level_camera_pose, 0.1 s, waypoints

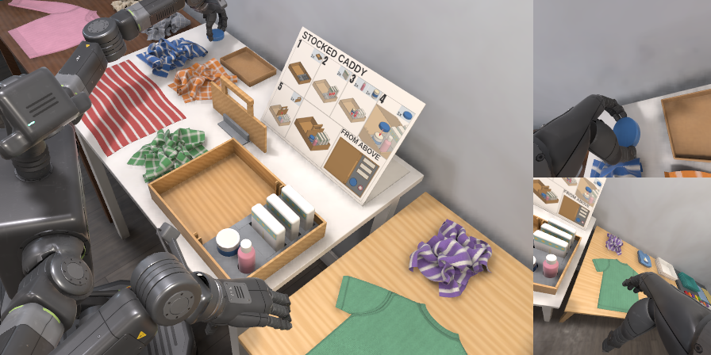R -30 728 324, 0 100 0, 94 0 33, 96, tips 15 -12 123, 21 106 124, 4 106 125, -13 107 122, -28 104 102. L -167 883 1428, 0 100 0, -44 0 -90, 53, tips 15 -10 124, 24 -78 125, 6 -80 125, -10 -42 56, -22 -42 51. Base. Camera 1805, 1 76 65, 100 -1 0
R493682331500600500594500533096t500500500i500500500m500500500r500500500l500500500 L458721607500600500456500410053t500500500i500500500m500500500r500500500l500500500 B500500500

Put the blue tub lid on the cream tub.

R492682331500600500594500533096 L457717604500600500457500410039t501485499i499506500m500508498
